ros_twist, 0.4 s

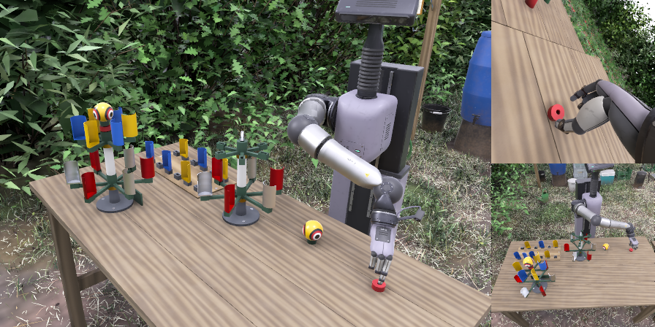R 483 250 47, 0 0 -100, 95 31 0, 28, tips 12 11 104, 12 67 105, 5 36 63, -8 34 55. Base. Camera 1322 446 686, -74 -54 -41, -59 80 2

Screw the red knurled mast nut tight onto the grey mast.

twist: {linear: {x: 0.000, y: -0.003, z: -0.029}, angular: {x: 0.00, y: 0.00, z: 0.00}}
gripper: {position: 0.028}
thumb: {thumb_x: 0.000, thumb_y: 0.000, thumb_z: 0.000}
index: {index_x: 0.000, index_y: 0.000, index_z: 0.000}
middle: {middle_x: 0.000, middle_y: 0.000, middle_z: 0.000}
ring: {ring_x: 0.000, ring_y: 0.000, ring_z: 0.000}
cmd_vel: {linear: {x: 0.000, y: 0.000}, angular: {z: 0.000}}
